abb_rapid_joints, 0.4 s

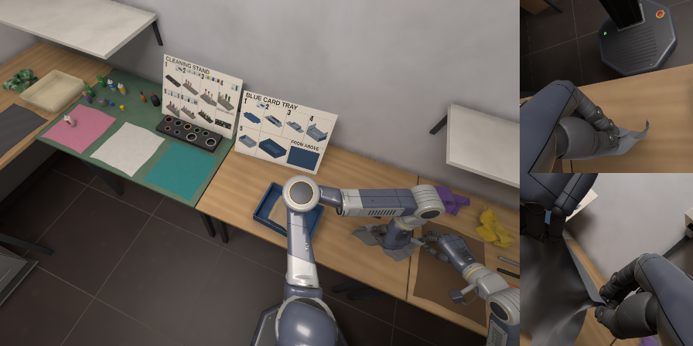R joints 52 50 -53 128 53 -82 12, 455 -124 242, 32 20 -92, 78 50 38, 0, tips 16 43 123, 22 56 126, 4 54 125, -12 50 122, -27 52 110. L joints 17 107 -84 84 115 -96 -86, 435 34 243, 45 18 -88, 80 37 48, 0, tips 15 -43 126, 21 -51 126, 4 -49 127, -13 -47 122, -28 -49 110. Torso joints 499. Base. Camera 61 334 1004, 48 15 -86, 37 -93 5
T_ROB_R: MoveAbsJ [52.5,50.2,-52.8,127.8,53.0,-81.6,12.5], vmax, fine, tool0;
T_ROB_R: g_MoveTo 0.0;
T_ROB_R: Set_thumb [15.7,43.3,123.0];
T_ROB_R: Set_index [21.8,56.4,126.0];
T_ROB_R: Set_middle [4.4,54.3,124.7];
T_ROB_R: Set_ring [-12.3,50.5,121.8];
T_ROB_R: Set_little [-27.2,51.6,109.5];
T_ROB_L: MoveAbsJ [16.7,107.0,-83.7,84.1,114.5,-95.9,-85.5], vmax, fine, tool0;
T_ROB_L: g_MoveTo 0.0;
T_ROB_L: Set_thumb [14.9,-42.8,125.6];
T_ROB_L: Set_index [21.3,-51.0,125.7];
T_ROB_L: Set_middle [4.1,-49.4,126.7];
T_ROB_L: Set_ring [-12.6,-47.3,121.7];
T_ROB_L: Set_little [-28.2,-49.3,109.7];
Set_torso [499.4];
Set_base [0.0,0.0,0.0];

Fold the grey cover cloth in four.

T_ROB_R: MoveAbsJ [52.5,47.7,-55.3,131.6,49.6,-82.7,14.6], vmax, fine, tool0;
T_ROB_R: Set_thumb [16.4,50.0,120.5];
T_ROB_R: Set_index [20.4,49.6,123.3];
T_ROB_R: Set_middle [3.9,53.1,124.0];
T_ROB_R: Set_ring [-12.3,49.5,121.8];
T_ROB_R: Set_little [-27.3,51.5,109.5];
T_ROB_L: MoveAbsJ [19.8,106.9,-83.4,89.7,115.0,-94.2,-83.3], vmax, fine, tool0;
T_ROB_L: Set_thumb [17.6,-71.0,113.4];
T_ROB_L: Set_index [19.4,-34.8,118.8];
T_ROB_L: Set_middle [4.7,-41.0,121.7];
T_ROB_L: Set_ring [-12.6,-47.2,121.7];
T_ROB_L: Set_little [-28.0,-49.0,109.6];
Set_base [0.0,0.2,0.0];
